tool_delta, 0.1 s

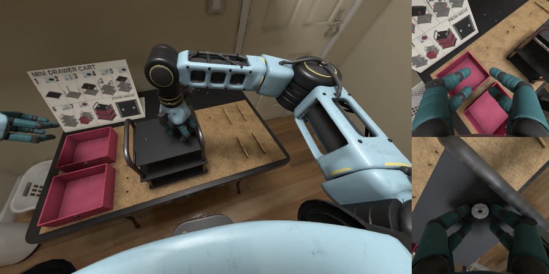R -86 370 282, 0 100 0, 84 0 -55, 33, tips 19 -24 131, 19 25 131, -19 24 131, -19 -24 131. L -479 322 258, 23 82 52, 91 0 -41, 30, tips 19 22 131, 19 -24 131, -19 -23 131, -19 22 131. Base. Camera 600, 0 82 58, 100 0 0

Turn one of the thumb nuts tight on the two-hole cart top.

R500500500500500496501t500500500i500501500m500500500r500500500 L500500500500500500499t500500500i500500500m500499500r500500500 B500500500
